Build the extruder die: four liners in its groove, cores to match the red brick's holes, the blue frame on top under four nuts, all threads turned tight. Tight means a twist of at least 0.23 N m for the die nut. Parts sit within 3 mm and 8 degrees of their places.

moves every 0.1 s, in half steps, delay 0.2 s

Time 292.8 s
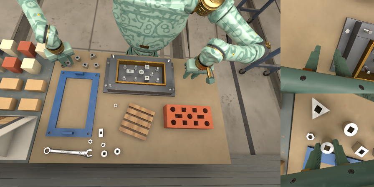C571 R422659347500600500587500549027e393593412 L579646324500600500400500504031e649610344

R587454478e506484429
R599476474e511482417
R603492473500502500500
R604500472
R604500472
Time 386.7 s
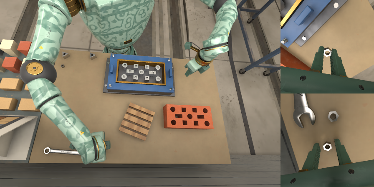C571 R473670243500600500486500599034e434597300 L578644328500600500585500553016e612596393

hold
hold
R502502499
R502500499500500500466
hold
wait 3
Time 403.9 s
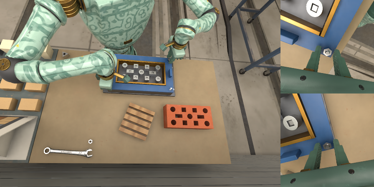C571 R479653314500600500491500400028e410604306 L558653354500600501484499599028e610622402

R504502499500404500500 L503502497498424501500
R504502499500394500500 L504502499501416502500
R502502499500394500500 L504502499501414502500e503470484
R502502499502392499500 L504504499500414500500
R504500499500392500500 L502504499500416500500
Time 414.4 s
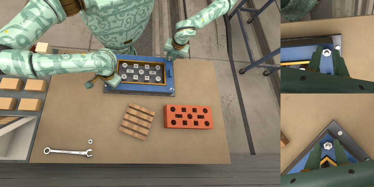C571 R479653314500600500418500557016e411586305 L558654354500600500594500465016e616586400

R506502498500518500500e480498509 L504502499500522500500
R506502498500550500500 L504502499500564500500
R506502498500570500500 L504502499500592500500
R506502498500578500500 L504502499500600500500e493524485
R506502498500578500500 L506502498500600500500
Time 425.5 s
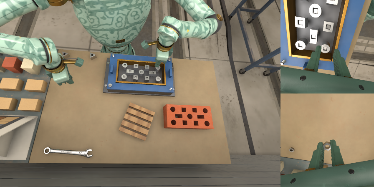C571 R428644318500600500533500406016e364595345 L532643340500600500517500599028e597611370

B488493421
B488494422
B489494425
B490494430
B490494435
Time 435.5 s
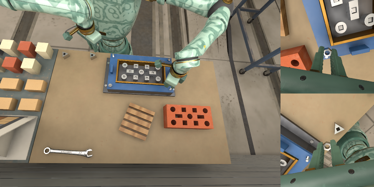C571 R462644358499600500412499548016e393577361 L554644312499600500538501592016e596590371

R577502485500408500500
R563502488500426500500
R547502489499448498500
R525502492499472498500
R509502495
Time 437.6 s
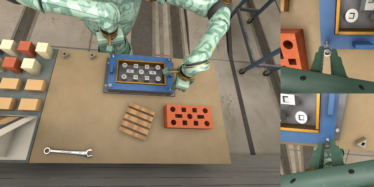C571 R481647357500600500404500472016e412577360 L557647310500600500526500597016e595591371

R502514499 L501516497
R503510497 L501512497
R503510495 L501512496
R503512495 L501514496
R503512497 L501514496
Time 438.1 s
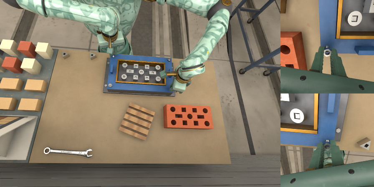C571 R481651357500600500404500471016e412579359 L557650310500600500526500597016e595591370

R503512497 L501514497
R501512497 L501512497
R501512496 L501512496
L501510496
hold
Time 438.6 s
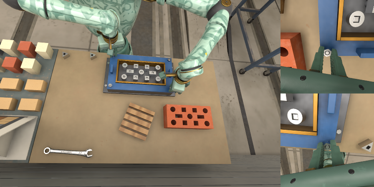C571 R481653357500600500404500471016e412581359 L557653310500600500526500597016e595591370

hold
R503506495502544499500 L501506496500544500500
R503506495502588499500 L501506496500588500500
R503506495500604500500 L501506496500604500500
R503506495500606500500e484522497 L501506497500606500500
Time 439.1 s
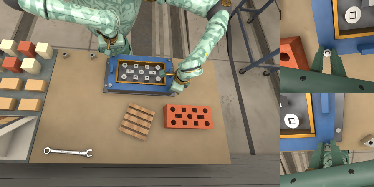C571 R481653357500600500400500503016e412582359 L557653310500600500555500584016e595591370

R503506495500608500500 L501506497500606500500
R503506495500606500500 L501506497500604500500
R503506495500606500500 L501506497500604500500
R503506495500606500500e480528498 L503506497500606500500
R503508495500608500500 L503506497500606500500
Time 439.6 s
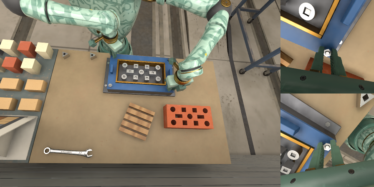C571 R480653357500600500447500585016e411587359 L557653310500600500600500500016e595591370

R503508495500608500500 L503506497500606500500
R503508495500606500500 L503506497498604501500
R503508495500606500500e483534499 L503506497498604501500
R503508495500606500500e484536501 L505506496499606498500
R502508493500608500500e486534502 L505506496499606498500
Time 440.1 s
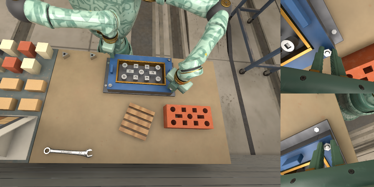C571 R481653358500600500542500591016e410595358 L557653310499600500555500417016e595592370

R502508493501608502500e486534502 L505506496499604498500
R502508493501606502500 L505506496499604498500
R502508493501606502500 L504506494497606499500
R500508494501608502500 L504506494497606499500
R500508494501608502500 L504506494497604499500
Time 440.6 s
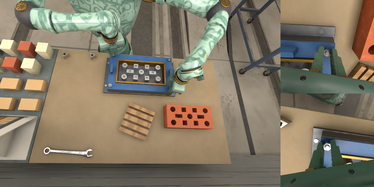C571 R481653358500600500599500515016e410603359 L557653310499600501460500408016e595592370

R500508494501606502500e486518502 L504506494497604499500
R500508494501606502500e485506501 L504506494497604499500
R500508494501608502500e485502501 L504506494497606499500
R500508494501608502500e485506501 L504506492498606501500
R500508494501606502500e485506501 L504506492498604501500
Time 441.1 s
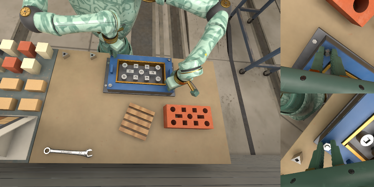C571 R481653358501600500567500425016e411606360 L557653310500600501401500483016e595592370

R498508494501606502500e485504501 L504506492498604501500
R498508494501600502500e488510502 L502506493498598501500
R498508494501564502500 L502506493498562501500
L502506493498522501500
hold
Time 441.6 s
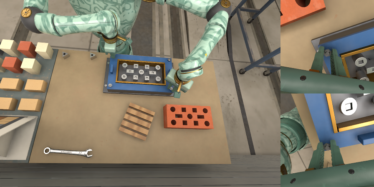C571 R481653357501600499488500401016e411608360 L557653310500600501422499563016e595592370

hold
R501502496500500500500 L503504495500500500500
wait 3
R501502497 L501504497500500500500
hold
hold
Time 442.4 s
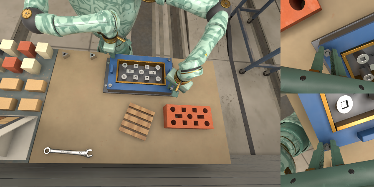C571 R481653357501600499486500401016e411608360 L557653310500600501424499565016e595592370

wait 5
R501502497500500500512 L501504497500500500512
hold
hold
hold
R503504497501496502500 L503504495500494500500
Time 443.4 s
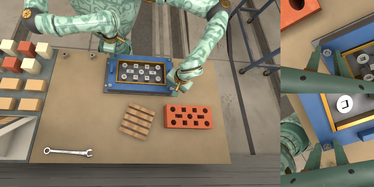C571 R481653358501600499486499401028e411608360 L557653310500600500424500565028e595592370

R501506496503460501500 L503504495500458500500
R500506494503420501500 L502504493500416500500
R500504494500398500500 L500506494501396502500
R503502497500394500500 L501504496501394502500
R501502497500394500500 L501502497500394500500
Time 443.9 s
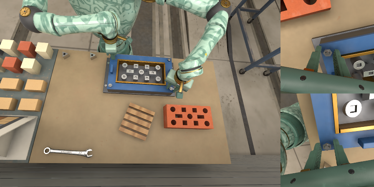C571 R481653357500600500526500403028e410603359 L557653310500600500404500528028e595592370

R503502497500392500500 L501504497502394499500
R503502497502392499500 L501504497503392501500
R503500497502394499500e485476499 L503504497501392502500
R503500497500394500500 L503504497500394500500
R501502496500394500500 L501504497502394499500
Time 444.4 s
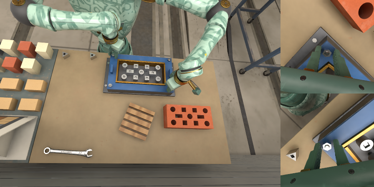C571 R481653357500600500596501470028e411595358 L557653310500600500425500434028e595592370

R501502496502394499500 L501504497503392501500
R503500495501394497500 L501502496501392502500
R503500497499392498500 L501502496501394502500
R503502497500392500500 L501504497502394499500
R503502497500394500500 L503504497502394499500
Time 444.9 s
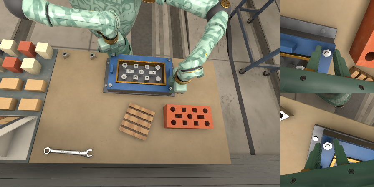C571 R481653357500600500576500565028e411587359 L557653310500600500516500401028e595592370

R503502495502394499500e490482501 L503504497501394502500
R501502496502392499500 L501504497501392502500
R503500497500394500500 L501504497501392502500
R503500497500394500500 L501504496501394502500
R503502497500392500500 L501502497503394501500
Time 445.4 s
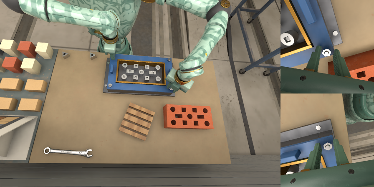C571 R481653357500600500486500599028e412582359 L557653310500600500592500460028e595593371

R503502497500392500500 L501502497503394501500
R501502497500394500500 L501504496500392500500
R501502497502394499500e488486502 L503504495500392500500
R503500495503394501500 L501504497501394502500
R503500495500394500500 L501504497501394502500
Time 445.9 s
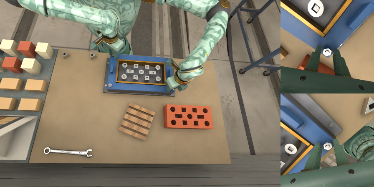C571 R481653357500600500409500541028e413577360 L557653310500600500583500556028e595593370

R503502497500398500500 L503502497503398501500
R501502497500432500500 L503502497503434501500
L501504496500474500500
hold
R503502495501500502484 L501504497500500500484
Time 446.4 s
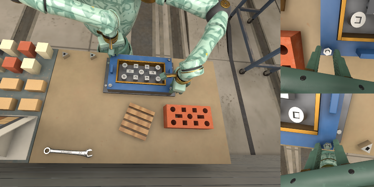C571 R481653357500600500407500463028e414574361 L557653310499600500517500598028e595593370

hold
hold
hold
R503504497500506500500 L503504495500506500494
R503504497500542500494 L503504495500542500500
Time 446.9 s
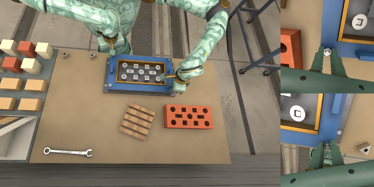C571 R481653357500600500407500463016e415574361 L557653310500600500516500599016e595593370

R503504497500582500500e480510496 L503504495500582500500
R503504497500602500500 L503504495500602500500e503496503
R503504497500606500500 L503504495498606501500
R503504497500608500500 L503504495498608501500
R503504497500608500500 L503504497499608498500
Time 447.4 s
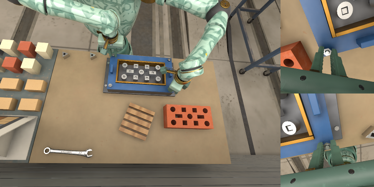C571 R480653357499600500403499523016e414577360 L557653310500600500570500571016e595593370

R503504497500606500500 L503504497499606498500
R503504497500606500500e477522495 L503504497500606500500
R505504496500608500500 L503504497500608500500e503498501
R504504494500608500500 L503504497499608498500
R504504494500608500500 L503504497500606500500
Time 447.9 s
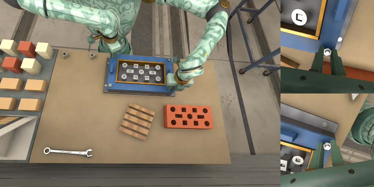C571 R480653357500600500467499594016e412582359 L557653310499600500598501479016e595593370

R504504494500608500500 L503504497500606500500
R504504494498606501500 L503504497499608498500
R504504494498606501500 L505504496499608498500
R504504492500608500500 L505504496497606499500
R504504492500608500500e482528497 L505504496497606499500
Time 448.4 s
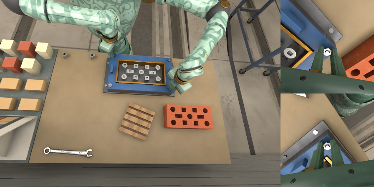C571 R480653358500600500562500579016e411587359 L557653310500600501534501406016e595593370

R502506493498608501500 L505504496499606498500e503498503
R502506493498608501500 L504504494499608498500
R502506493501608502500 L504504494499608498500
R502506493501606502500 L504504494499606498500
R502506493501606502500 L504504494497606499500
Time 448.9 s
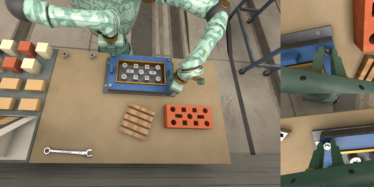C571 R481653358500600500599500489016e410594358 L557653310499600500439500421016e595593370

R500506494501608502500e485538501 L504504494497608499500
R500506494501608502500 L504504494497608499500e503498503
R500506494501608502500 L504504494499606498500
R498506494501608502500 L504504494499606498500
R498506494501602502500 L504504494500602500500
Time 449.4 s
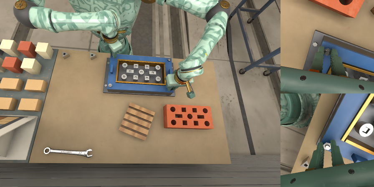C571 R481653358500600500544500410016e410602359 L557653310499600500400499510016e595593370

R498506494501566502500 L503504495498566501500
R499506496501526502500 L503504495498526501500
hold
hold
R501502496500500500500 L501504497500500500500
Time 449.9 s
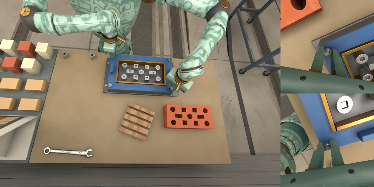C571 R481652357501600500485500401016e411606360 L557653310499600500424499565016e595593371

hold
hold
hold
R501502497500500500500
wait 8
R501502497500500500512 L501504497500500500512
hold
hold
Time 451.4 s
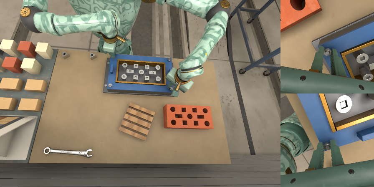C571 R481652357501600500485500401016e411606360 L557653310499600500424499565025e596593371

hold
R503504495501482502500 L503504497500482500500
R501506496501440502500 L503504495502440499500
R501506496501406502500 L502504493502406499500
R501504496502394499500 L502504493500394500500
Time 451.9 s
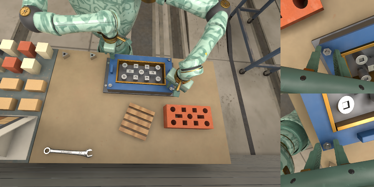C571 R481653357500600500505500400028e411604359 L557653310500600500412500548028e595593371

R501502496502394499500 L503504497501394502500
R501500497500394500500 L501504497501394502500
R503502497500394500500 L501504497502394499500
R503502497502394499500 L501504497502394499500
R503502495502394499500e485478499 L501504497501392502500
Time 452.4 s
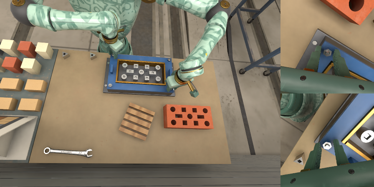C571 R481653357499600500587500450028e411595359 L557653310500600500412500453028e595593370

R503502497499392498500 L501504497501392502500
R503502497499392498500 L501504497502394499500
R501500496500394500500 L501504496502394499500
R501502496500394500500 L503504495501392502500
R503502497502394499500 L503504497501392502500
